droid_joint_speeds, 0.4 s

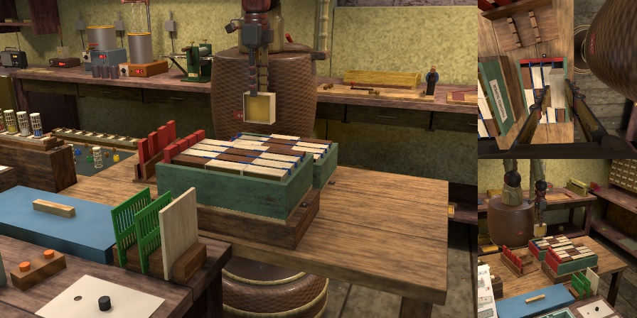R joints -19 -13 44 126 1 22 -71, 316 101 971, 1 1 -100, -100 2 -1, 31. Torso joints 297. Base. Camera 1450 569 1211, -85 -40 -35, -42 91 -2

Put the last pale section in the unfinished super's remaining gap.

[0.03, 0.08, 0.10, -0.02, 0.01, -0.15, -0.07, 0.79, 0.000, 0.000, 0.000, 0.000]
